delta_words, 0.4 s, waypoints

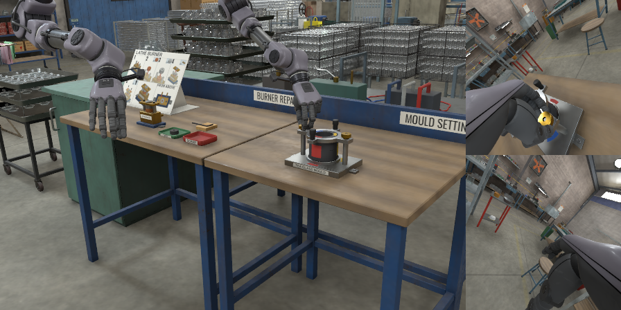R -276 311 1051, 6 96 -29, 21 -30 -93, 96, tips 15 -12 123, 26 105 124, 5 106 125, -16 106 122, -40 102 103. L 214 430 1481, 1 100 1, -30 0 95, 21, tips 15 -30 124, 22 -66 125, 5 -64 124, -12 -42 56, -28 -40 51. Base. Camera 552, -1 33 94, 100 4 0

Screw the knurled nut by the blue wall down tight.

R near 1 tipaway 0 L up 1 near 2 cw 47 close 15t504466486i498519494m500516494r500499500l500500500 B500500500
